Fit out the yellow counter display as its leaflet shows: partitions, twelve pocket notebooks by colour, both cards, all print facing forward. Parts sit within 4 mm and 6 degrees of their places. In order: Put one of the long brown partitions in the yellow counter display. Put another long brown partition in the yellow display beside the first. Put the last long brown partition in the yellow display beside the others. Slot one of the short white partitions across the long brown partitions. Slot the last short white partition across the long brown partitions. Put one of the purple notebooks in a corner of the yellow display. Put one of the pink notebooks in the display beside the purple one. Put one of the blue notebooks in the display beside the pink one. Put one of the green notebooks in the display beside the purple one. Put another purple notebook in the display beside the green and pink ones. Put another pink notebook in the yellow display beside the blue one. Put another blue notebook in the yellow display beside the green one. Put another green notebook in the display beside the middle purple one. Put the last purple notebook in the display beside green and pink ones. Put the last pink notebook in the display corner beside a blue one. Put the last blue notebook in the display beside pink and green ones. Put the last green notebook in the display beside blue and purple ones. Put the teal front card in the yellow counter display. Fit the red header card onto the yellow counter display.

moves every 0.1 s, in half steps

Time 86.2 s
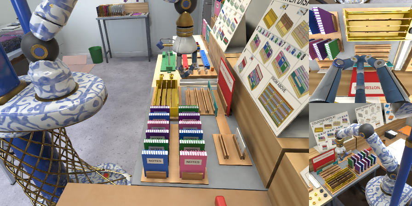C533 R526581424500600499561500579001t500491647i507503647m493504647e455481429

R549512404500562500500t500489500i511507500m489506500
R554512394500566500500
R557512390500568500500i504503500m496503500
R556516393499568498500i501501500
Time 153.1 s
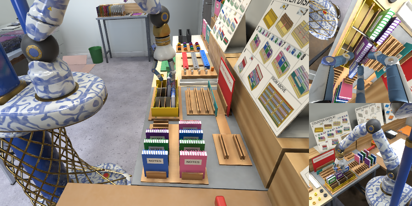C533 R510592441509600499600491500040t500473647i525515647m476514647e450475418

R519482414500446504500i498498500
R525494397500434504500t500501500
R526500388500428504500i499499500
R525500386500428504500
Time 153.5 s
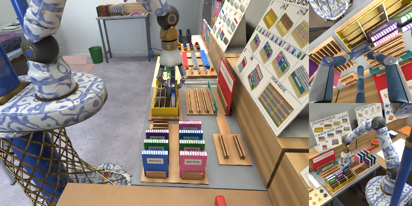C533 R514590422506600502591494540037t500473647i523513647m477513647e451476403

R525500386497428503500
R526500388497426503500
R526500388496426502500
R526500388496428502500
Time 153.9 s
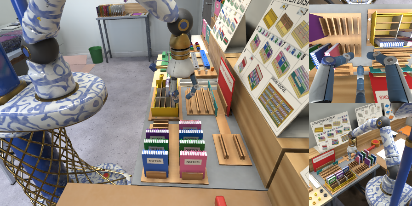C533 R519590395502600502553497585037t500474647i523513647m477513647e452481387

R526500388496428502500
R524504395496432500500
R517514420496448500500
R511524448496466500500
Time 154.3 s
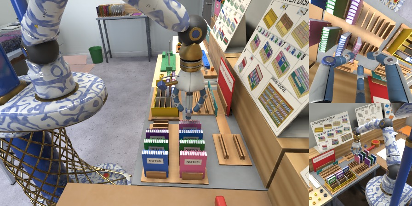C533 R523592375500600501513499599037t500474647i523513647m477513647e453488375

R506532478497484499500
R501536493e510520487
R499530498
R499522498
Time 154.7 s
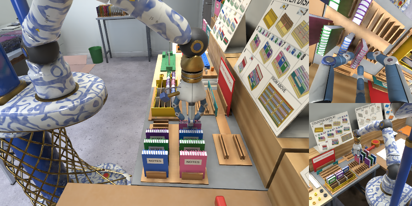C533 R524599373500600500508500600037t500474647i523513647m477513647e455492372

R499512498
R500508500
hold
hold
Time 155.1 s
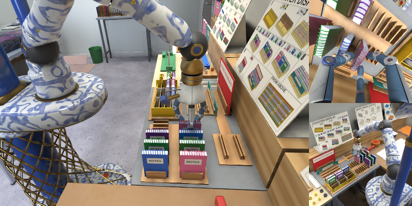C533 R524601373500600500508500600037t500474647i523513647m477513647e456493372

hold
Rt500506501i496498501m504498501
Rt500505502
Rt500505501i495497500m505497500
Rt500508500i494497499m506497499
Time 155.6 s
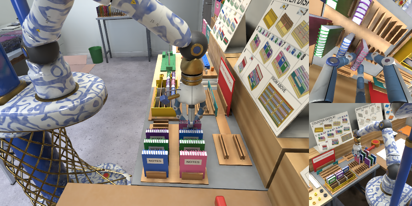C533 R524601373500600500509500600027t500480648i519511647m481511647e456493372

Rt500509498
Rt500509498m503498499
Rt500511497i496496499m504496499
Rt500511496i495494498m505494498
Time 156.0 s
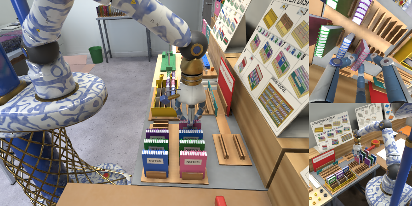C533 R524600373500600500509500600021t500484648i516511647m484511647e456493372

Rt500513495i495492497m504492498
R500500500t500515493i495490496m504490497
Rt500516492i495488496m504489497
Rt500517491m505488496
R500496500
R500470500
R500440500
R500408500
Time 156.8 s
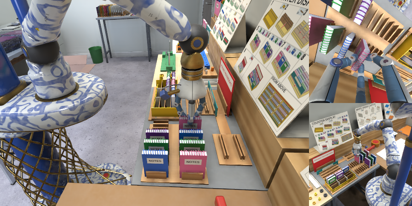C533 R524594373500600500509500600020t500485648i516511647m484511648e454490373

R500388500
R498388501
R498400505501504502500
R490434523501522502500
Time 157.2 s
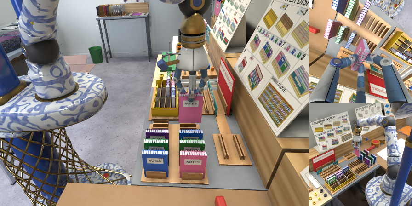C533 R524575373501600500509500600020t500485648i516511647m484511648e447482377

R484468545503542501500
R474490564503560501500
R469498573504570500500
R467500578504576498500
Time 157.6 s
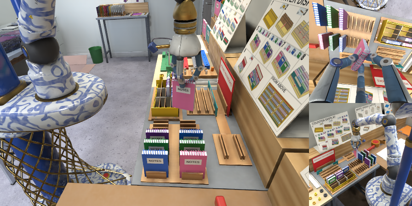C533 R519568386501600501548498588020t500485648i516511647m484511648e443475385

R467500578504576498500
R468500580504574498500
R470500579502574499500
R468500580502576499500
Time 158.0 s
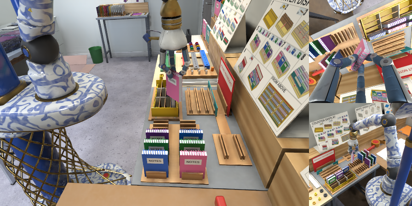C533 R513569401504600502583496556020t500485648i516511647m484511648e438469396

R468500580503576497500
R469502573501570497500
R474508564502562499500
R488534550502542499500e512504513
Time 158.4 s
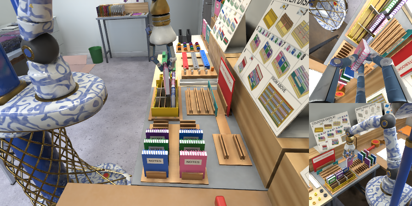C533 R507569417507600500600493507020t500485648i516511647m484511648e434466405

R498558533502522499500
R503564518500508500500
R505554511
R503536507
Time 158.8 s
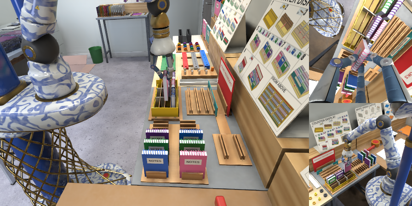C533 R507582423507600499599493491020t500485648i516511647m484511648e441470405

R502520504
hold
R500502500
hold
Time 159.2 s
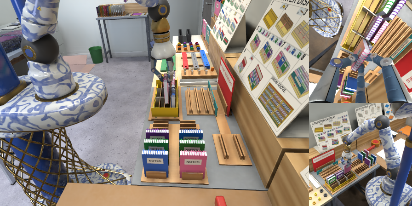C533 R507584424507600499599493492020t500485648i516511647m484511648e443471406

hold
hold
R498508501497500497500
R496514502493500494500
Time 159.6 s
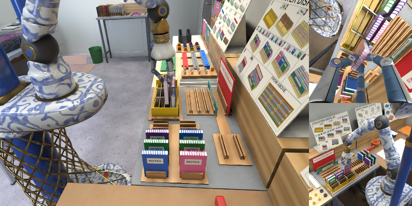C533 R507586424508600497599492492020t500485648i516511647m484511648e443471406

R497516503493498494500
R497514503
R499514503500500500500
R499512503502500499500
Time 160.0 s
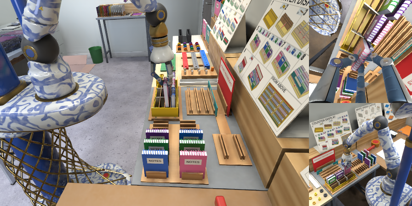C533 R507589424510599495599490492020t500485648i516511647m484511648e444471408

R500516500504500498500
R498522496504500498500
R500532494
R500536496503500501500
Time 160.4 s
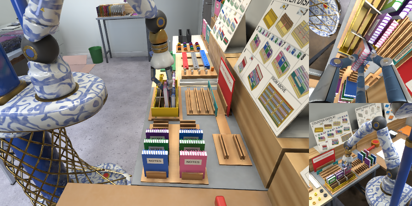C533 R507595424510599498599489492020t500485648i516511647m484511648e447473407

R501534497
R501530497
R500522500
R500516500
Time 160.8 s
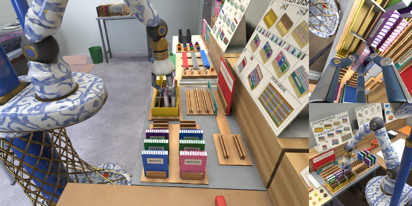C533 R507601424510599498599490492020t500485648i516511647m484511648e451476407

R500508500
hold
hold
R500504500t500502499i495493497m505493497
Rt500501500i499497499m501497499
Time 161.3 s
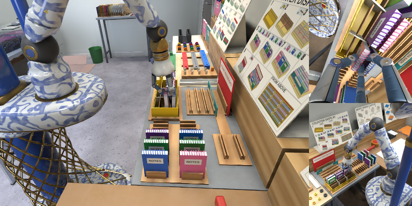C533 R507601424510599498599490492020t500485648i516511647m484511647e452476407

Rt500501500i501500500m499500500
Rt500500499i502501500m498501500
R500498500t500499499i503501500m497501500
R500488500t500498499i503501500m497501500
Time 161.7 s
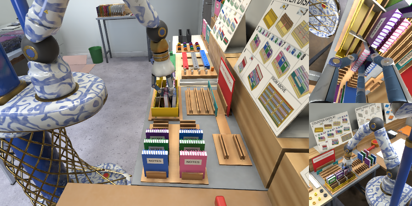C533 R507601424510599498599490492023t500483648i516512647m483512647e452477407

R500466500t500494499i506502500m494502500
R502448495500496500500t500489499i508503500m492503500
R506450474500482500500t500492499i506502499m494502499
R514464449501464502500t500496500i502500500m498500500
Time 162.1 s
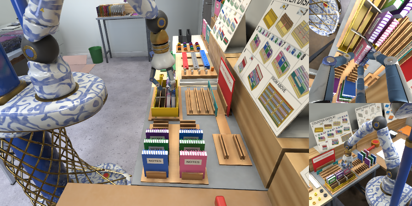C533 R508593422510599499599489498039t500473647i524515647m476515647e447473405

R520482427500446504500i499499500m501499500
R526494411500434504500t500501500
R527502402500430504500
R526502401498428505500e510532418
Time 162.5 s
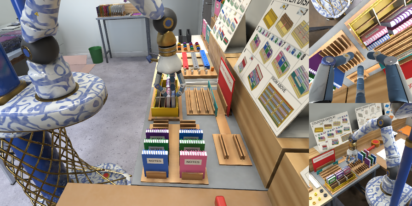C533 R513590404507600503591493541038t500473647i523514647m477514647e447476391

R527500402497428503500
R527500402496428502500
R525502403496428502500
R525500403494428502500
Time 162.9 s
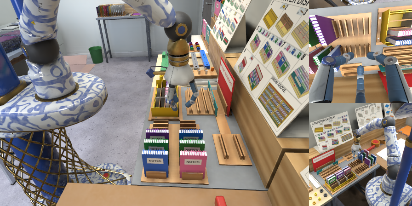C533 R518591383503600503558496581038t500473647i523514647m477514647e448484375

R528500404494428502500
R526504410494432502500
R518514432496448500500
R511524459497468499500
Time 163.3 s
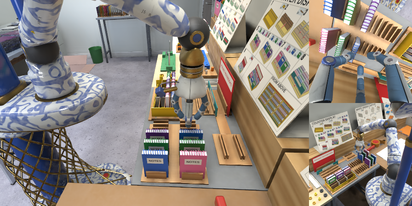C533 R522592365500600501515499599038t500473647i523514647m477514647e450492365

R508532482497484499500
R504536494
R499530498
R497522499
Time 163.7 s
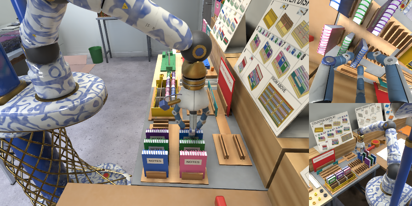C533 R523599362500600500508500600038t500473647i523514647m477514647e452497363

R499514498
R500508500
R500502500
hold
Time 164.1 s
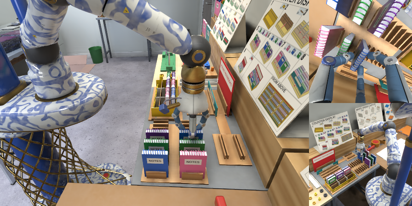C533 R523601362500600500508500600038t500473647i523514647m477514647e453497363

hold
Rt500505502i496497501m505497501
hold
Rt500506501i495497500m505497500
Rt500509499i494497499m505497499
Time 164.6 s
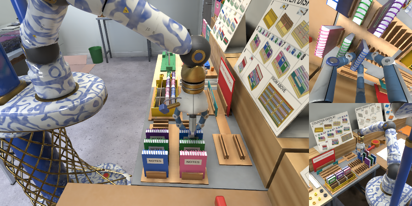C533 R523601362500600500509500600028t500479649i520511648m481511648e453497363

Rt500510498
Rt500509498m503498499
Rt500512496i496496498m505496498
Rt500513495i494493497m507493497
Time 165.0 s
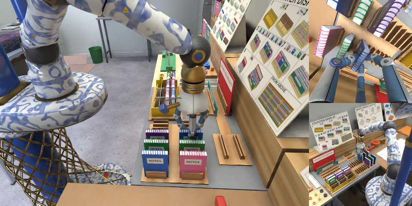C533 R523601362500600500509500600022t500484648i517512648m483512648e453497363

Rt500515493i494491496m507491496
Rt500516492i494489496m506489496
Rt500516491i495488496m505488496
hold
R500494500
R500472500
R500444500
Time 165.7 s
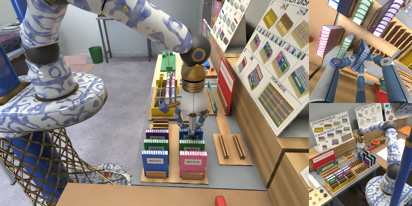C533 R523598362500600500508500600020t500486648i516511647m484511648e452496364

R500412500
R499392498
R500390500e472464511
R500402504501502502500
